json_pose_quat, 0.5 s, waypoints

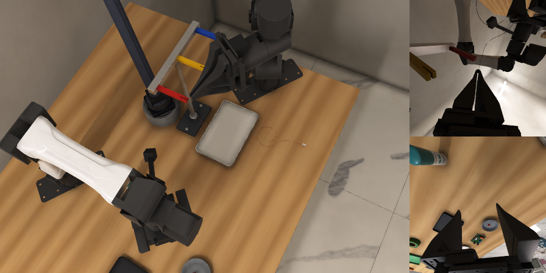R 291 -102 907, -1 -2 -100, 14 99 -2, 75. L 184 64 1121, 4 -100 -1, 100 4 -1, 4. Camera 572 -17 1785, -41 8 -91, 43 89 -12
{"right": {"position": [0.291, -0.102, 0.907], "rotation": [0.003, -0.070, -0.998, 0.010], "gripper": 0.075}, "left": {"position": [0.184, 0.064, 1.121], "rotation": [0.504, 0.490, 0.515, -0.490], "gripper": 0.004}}

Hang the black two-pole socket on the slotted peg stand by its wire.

{"right": {"rotation": [0.003, -0.069, -0.998, 0.010]}, "left": {"position": [0.178, 0.059, 1.121], "rotation": [0.499, 0.495, 0.511, -0.495], "gripper": 0.000}}
